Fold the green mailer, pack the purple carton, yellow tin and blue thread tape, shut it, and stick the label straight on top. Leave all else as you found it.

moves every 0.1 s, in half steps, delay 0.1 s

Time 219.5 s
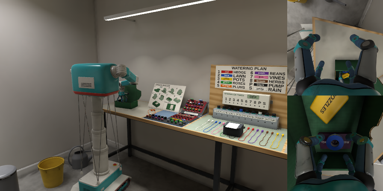C511 R437628852500600500404500473071t500458623i542500623m500542623r458500623e479556794 L381613865500600500472500596096t500555623i555500623m500445623r445500623e308557862

R497458497
R499484498
hold
hold
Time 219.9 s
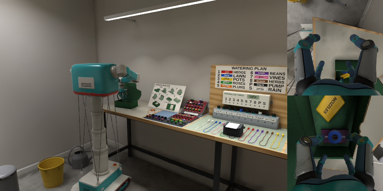C511 R437619852500600500404500473071t500458623i542500623m500542623r458500623e481552795 L381613865500600500472500596096t500555623i555500623m500445623r445500623e308557862

R521478466502488506500t500504500i496500500m500496500r504500500 L527474519496518493500t500495500i496500500m500504500r504500500
R545456435505474509500t500508500i492500500m500493500r508500500 L554450541494536487500t500487500i488500500m500512500r512500500
R568448431506472510500t500508499i489500498m500489498r511500498 L567444550493540485500m500512500r512500500
R572446443505474512500t500502500i498500500m500498500r502500500 L568448552491540484500i488500500m500512500r512500500
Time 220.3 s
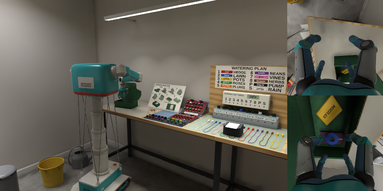C511 R442614846497600502407498464064t500461623i539500623m500539623r461500623e492550790 L386608870505600497485504599086t500549623i551500623m500449623r450500623e312554864

R576446456503474510500t500504501i496500501m500496501r504500501 L565452555491540484500t500497500i488500500m500512500r512500500
R582448466503474510500t500509499i488500498m500488498r512500498 L568454552491538484500t500497500i488500500m500511500r511500500
R588448474503476510500t500502500i498500500m500498500r502500500 L577456547491538484500t500490500i495500500m500505500r505500500
R591448483503476510500t500507498i490500498m500490498r510500498 L581458541493538485500t500495500i495500500m500505500r504500500
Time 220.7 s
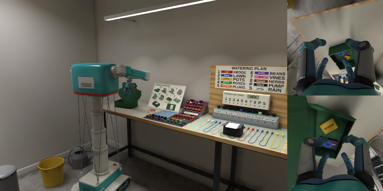C511 R459603836488599505416493446049t500469623i531500622m500531623r469500623e511545776 L402598882514598486516511598064t500541623i536500623m500464623r464500623e326549867

R590450491505476509500t500498501i504500502m500504502r496500502 L581458533494536484500t500495500
R591450501506476510500m500503501r496500501 L582458525494534484500t500497499i495500499m500505499r505500499
R591452514505474512500i505500501m500505501r495500501 L573466514494528487500t500491497i488500496m500512496r513500496
R586454526505472512500 L558474506495520491500t500497499i496500499m500504499r504500499
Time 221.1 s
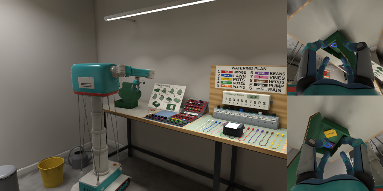C511 R480592834479598506428489431046t500470623i530500623m500529623r471500623e520539764 L421589889520595475544514589052t500534623i532500623m500468623r468500623e347543867

R569460549509468513500t500499500e488482526 L531486502499510496500t500500501i503500501m500497501r497500501
R547470567509466513500
R516484568506472510500
R491496558507480508500 L497498500500500500500
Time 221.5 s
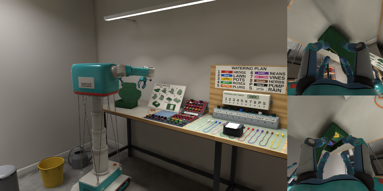C511 R495584844468595504448486416050t500468623i532500623m500532623r468500623e517535769 L429585890521593471553514584047t500531623i529500623m500471623r471500623e358539864

R491500532504490505500 L499496498
Li501500500m500499500r499500500
hold
hold
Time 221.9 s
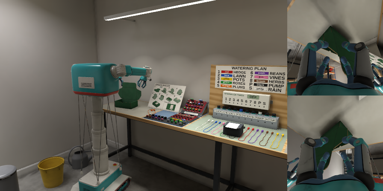C511 R494584852463593503457485411050t500468623i532500623m500532623r468500623e511536778 L429585890521593471553514584049t500531623i531500623m500469623r469500623e358539864

R493514498502500499500 L502514493499500498500
R489530496 L507530486500500497500
R488536495501500502500 L511536482500502497500
R489534496 L511534482
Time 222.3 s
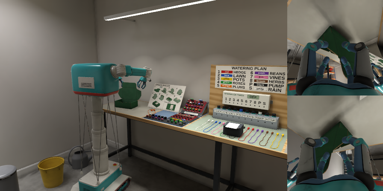C511 R493588852464593503457486411050t500468623i532500623m500532623r468500623e511538777 L430589888522593471553514584050t500531623i532500623m500468623r468500623e358541864

R483542499503500500500 L511542482
R480544501501502502500 L510546484497496500500
R490530501489520509500 L506528492488480505500
R503510500481540514500 L498510501478462508500
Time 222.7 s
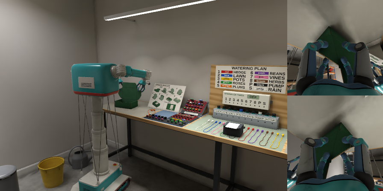C511 R489598852463593504456486411050t500468623i532500623m500532623r468500623e510543776 L432599885523593470553514584050t500531623i532500623m500468623r468500623e359546862

R507502499476548518500 L497502505472452511500
R506502498476550518500e496506501 L494502502471450512500
R501502489475554517500 L490502495471446515500
R497504479472560514500 L484504487473440518500
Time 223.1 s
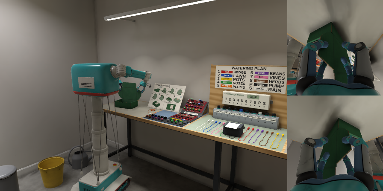C511 R490600852452588503433466434050t500468623i532500623m500532623r468500623e508546778 L432601886528588461521534592050t500531623i532500623m500468623r468500623e362547860

R492502475478564511500e533512453 L483500483481436514500
R489500475488566508500e545506435 L485498479490434506500
R486500475497572505500m500498500 L485496476494428500500m500502500e399548508
R483500475504576505500m500497500 L486496472495424494500
